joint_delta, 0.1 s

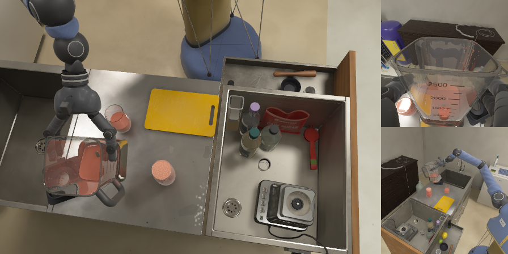R joints 61 108 -33 107 -77 -18 -141, 551 -927 1253, 59 -51 -63, -65 -76 0, 126, tips 0 -75 177, 15 74 178, -15 72 178. Torso joints 602. Camera 913 -792 2041, -30 15 -94, 60 80 -6

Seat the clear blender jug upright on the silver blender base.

R503503497503505499501486t500535501i500472502m500472502
